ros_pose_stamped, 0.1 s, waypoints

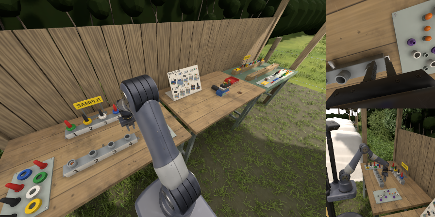R 541 34 951, 0 0 -100, 0 -100 0, 26. Base. Camera 11 108 1579, 62 -41 -67, -55 -84 0
pose: {position: {x: 0.5414, y: 0.0341, z: 0.9514}, orientation: {x: -1.000, y: 0.001, z: 0.000, w: 0.000}}
gripper: {position: 0.0264}
base: {forward: 0.0000, left: 0.0000, turn_left: 0.000}

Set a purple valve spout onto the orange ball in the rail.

pose: {position: {x: 0.5451, y: -0.0518, z: 0.9214}, orientation: {x: -1.000, y: 0.001, z: -0.001, w: -0.004}}
base: {forward: 0.0007, left: 0.0000, turn_left: -0.001}
